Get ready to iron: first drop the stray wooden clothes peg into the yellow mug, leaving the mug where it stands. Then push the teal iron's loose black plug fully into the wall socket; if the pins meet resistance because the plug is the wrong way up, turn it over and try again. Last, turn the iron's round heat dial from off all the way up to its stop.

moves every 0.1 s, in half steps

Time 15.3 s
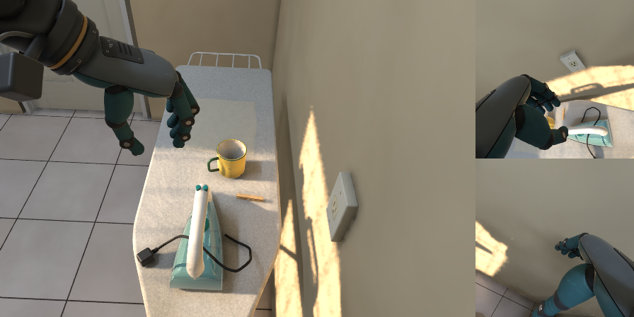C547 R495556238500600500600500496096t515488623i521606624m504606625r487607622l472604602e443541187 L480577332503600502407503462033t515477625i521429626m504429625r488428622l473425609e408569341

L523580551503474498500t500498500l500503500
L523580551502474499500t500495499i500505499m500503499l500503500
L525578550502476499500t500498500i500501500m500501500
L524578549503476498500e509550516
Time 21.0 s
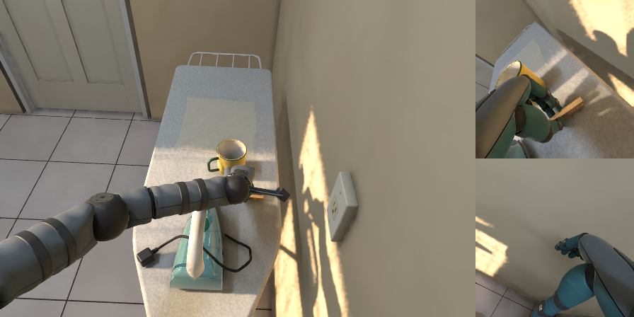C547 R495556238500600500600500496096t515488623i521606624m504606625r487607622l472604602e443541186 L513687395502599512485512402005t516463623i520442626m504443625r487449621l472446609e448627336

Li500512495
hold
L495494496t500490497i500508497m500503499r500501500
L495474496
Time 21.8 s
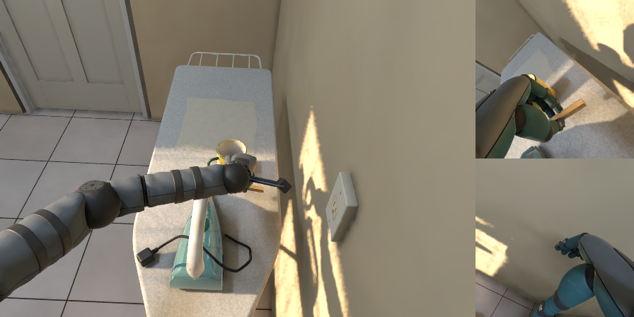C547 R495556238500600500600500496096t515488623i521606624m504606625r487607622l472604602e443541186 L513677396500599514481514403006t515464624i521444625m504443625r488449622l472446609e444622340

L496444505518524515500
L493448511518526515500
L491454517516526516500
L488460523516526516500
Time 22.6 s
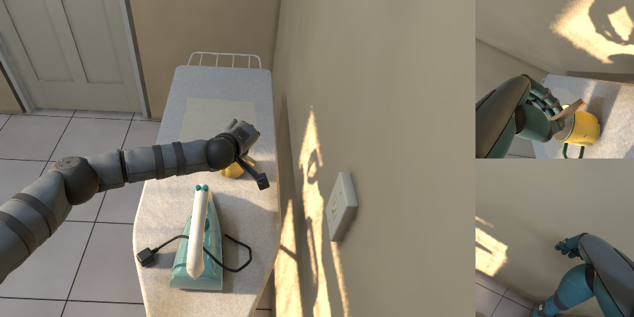C547 R495556238500600500600500496096t515488623i521606624m504606625r487607622l472604602e443541186 L509657409488589544439529426005t515464624i521444625m504443625r488449622l472446609e436614346

L478498545518524515500t500484494i499510496m501504498
L480496544518526515500
L480492542515526514500
L484486532513520511500
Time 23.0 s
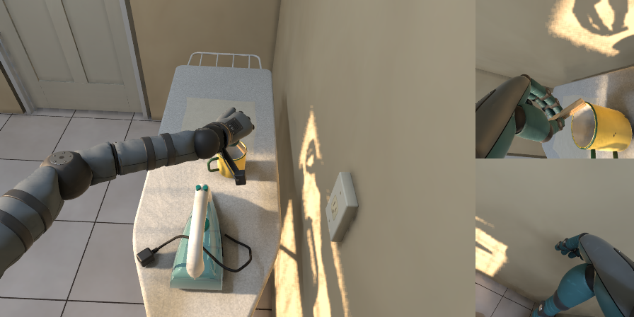C547 R495556238500600500600500496096t515488623i521606624m504606625r487607622l472604602e443541186 L505656420488581558423529443005t515463624i521443625m504443625r488449622l472446609e433613347

L490484518511514507500
L492488507
L496494500501502502500
hold
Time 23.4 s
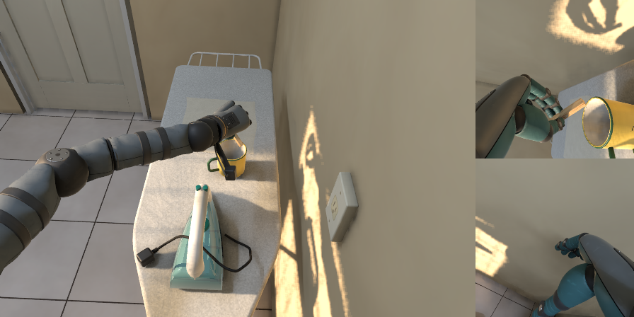C547 R495556238500600500600500496096t515488623i521606624m504606625r487607622l472604602e443541186 L504654423488577562418528450005t515463624i521443625m504443625r488449622l472446609e432612347

hold
L495516496
L495534496
L495542496502500499500
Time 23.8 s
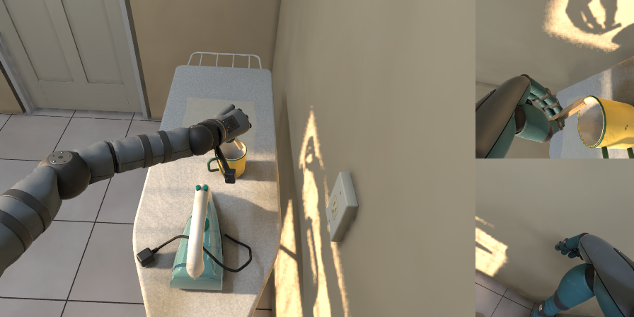C547 R495556238500600500600500496096t515488623i521606624m504606625r487607622l472604602e443541186 L504657423488577562418528450005t515463624i521443625m504443625r488449622l472446609e433613347

L496540498
L496530498
L497520495t500489496i500508497m500503498
L495508496t500496499i500503499m500501500
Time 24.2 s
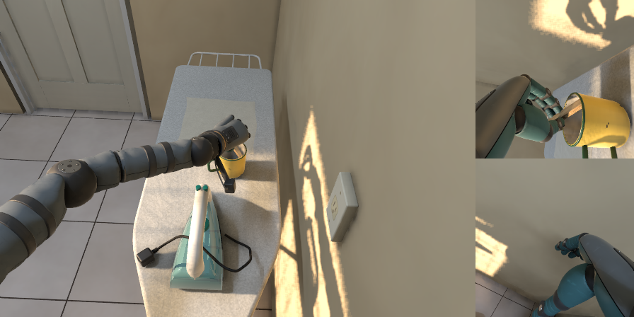C547 R495556238500600500600500496096t515488623i521606624m504606625r487607622l472604602e443541186 L504666424489577563418528450005t515463624i521443625m504443625r488449622l472446609e435617345

Lt500501500i500499500m500499500r500499500l500499500
L497498495t500501500i500498500m500499500r500498500l500498500
Lt500501500i500498500m500498500r500497500l500497500
Lt500502500i500498500m500497500r500497500l500497500
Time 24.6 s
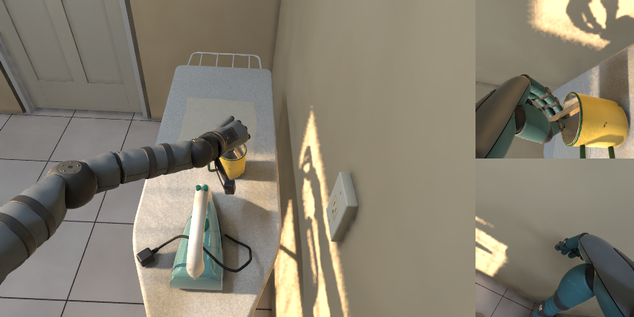C547 R495556238500600500600500496096t515488623i521606624m504606625r487607622l472604602e443541186 L504666423489577563418528450009t515466624i521441625m504441625r488447622l472445609e435617345

Lt500505500i500494500m500494500r500493500l500493500
Lt500506500i500494500r500492499l500492500
Lr500491500l500493500
Lr500493500l500493500
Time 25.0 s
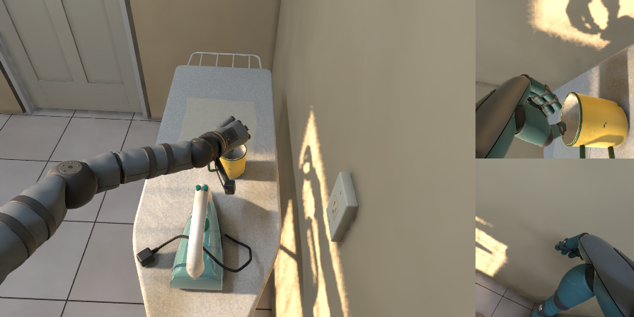C547 R495556238500600500600500496096t515488623i521606624m504606625r487607622l472604602e443541186 L504666423489577563418528450021t515471624i521435625m504435625r488439621l472436609e435617345

hold
hold
L495474496e498484504
L494448494t500502500i500498500m500497500r500497500l500498500
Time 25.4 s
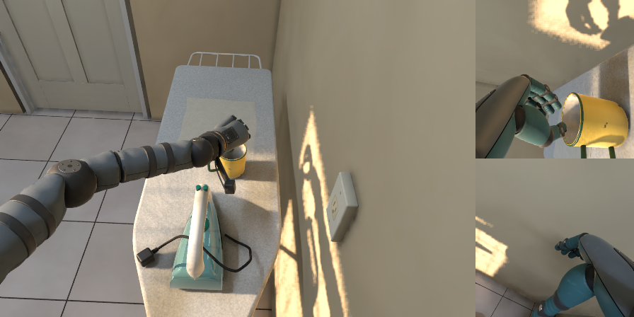C547 R495556238500600500600500496096t515488623i521606624m504606625r487607622l472604602e443541186 L504664423489577563418528450022t515472624i521435626m504435625r487434621l472432609e434615346

L490430483492506502500t500508500i500492500m500491500r500492500l500492500
L487424466483516503500t500512500i500488500m500488500r500488500l500489500
L481426451479520503500
L478436439474522503500
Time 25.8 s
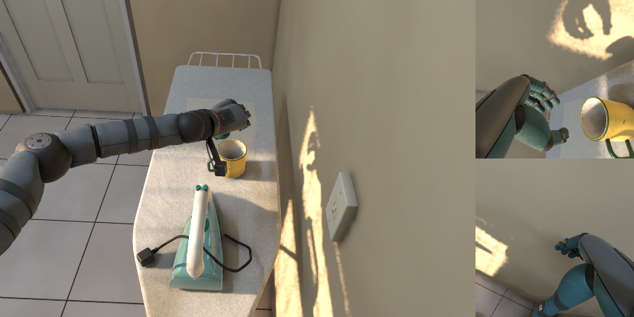C547 R495556238500600500600500496096t515488623i521606624m504606625r487607622l472604602e443541186 L502649417493583556413522456043t515482624i521424626m504424625r487423621l472422609e424603349

L476450428474524503500
L475464422474524503500
L474476416474524503500
L474484411473524504500
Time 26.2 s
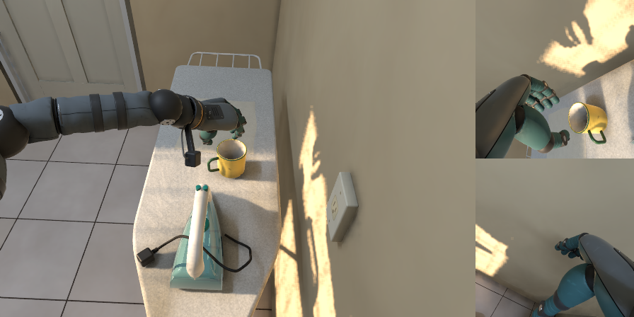C547 R495556238500600500600500496096t515488623i521606624m504606625r487607622l472604602e443541186 L497641400499592540406512469046t515484624i521423626m504423625r487422621l472421609e413590349

L474494411473524504500e464480493
L475502413474524503500
L475512413474524503500
L476518415473524504500
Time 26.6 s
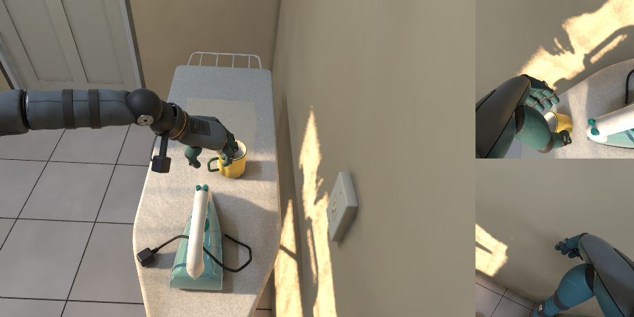C547 R495556238500600500600500496096t515488623i521606624m504606625r487607622l472604602e443541186 L492642380502598521401505486046t515484624i521423626m504423625r487422621l472421609e404585347

L477516416474522503500
L477512421477520504500
L480506433481518504500
L485500451485514502500
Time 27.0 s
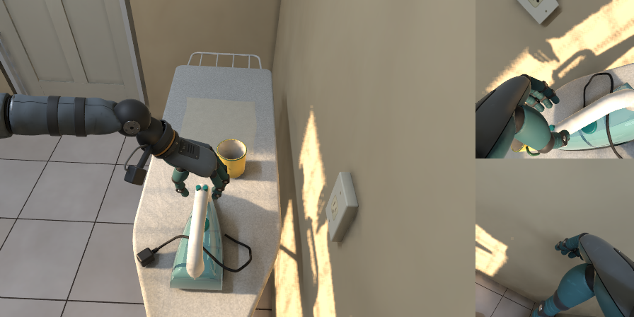C547 R495556238500600500600500496096t515488623i521606624m504606625r487607622l472604602e443541186 L487644363501600504400501501046t515484624i521423626m504423625r487422621l472421609e399585346

L491498473
hold
hold
hold
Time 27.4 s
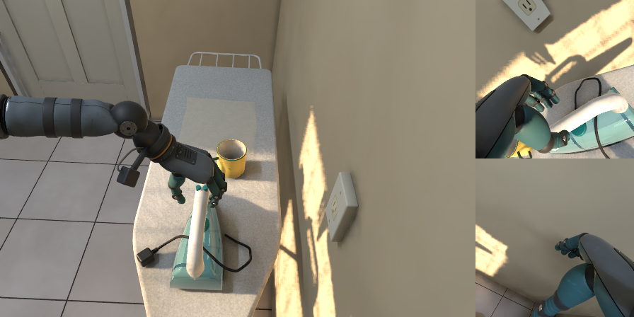C547 R495556238500600500600500496096t515488623i521606624m504606625r487607622l472604602e443541186 L486644359501600500400501504046t515484624i521423626m504423625r487422621l472421609e399585346

hold
hold
L499500498
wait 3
L498520497t500497500i500502500r500502500l501502500
L498542497498500501500t501490499i500505499m500502499
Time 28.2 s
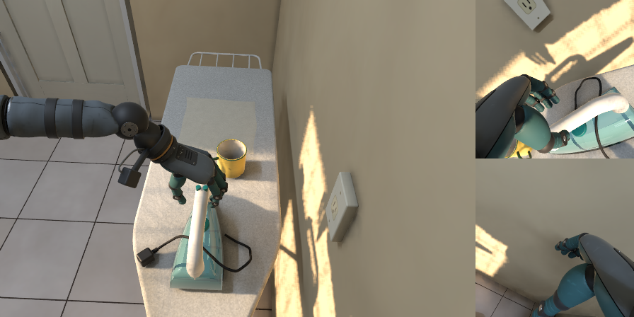C547 R495556238500600500600500496096t515488623i521606624m504606625r487607622l472604602e443541186 L486647360501600500400501504046t515483624i521423626m504423625r487422621l472421609e399586346

L498548497t500497500i500502500m500501500
L499546498t500491499i500505500m500503500
L498538497t499504501i500499501m500501501
L496526498i500499500
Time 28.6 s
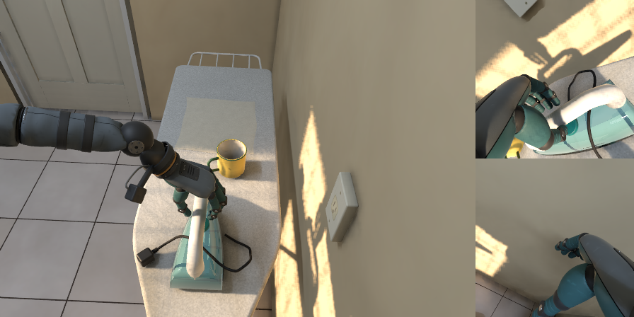C547 R495556238500600500600500496096t515488623i521606624m504606625r487607622l472604602e443541186 L486657359500600499400500504035t515476624i521427626m504425625r487424621l473422609e401588347

L496512498
hold
hold
Lt501496500i500503500m500503500r500503500l500502500
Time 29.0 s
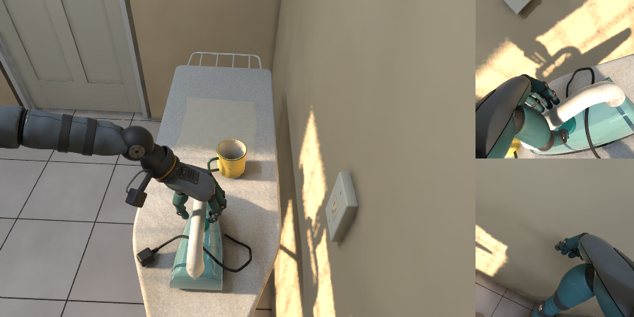C547 R495556238500600500600500496096t515488623i521606624m504606625r487607622l472604602e443541186 L486659359500600500400500504041t514481625i521425625m504425626r487424621l473422609e402588347

Lt501494500i500505500m500506500r500505500l500504500
Li500505500l500504500
Lt500495500i500505500m500506500r500505500l500504500
Lt500495500i500505500m500506500r500505500l500504500
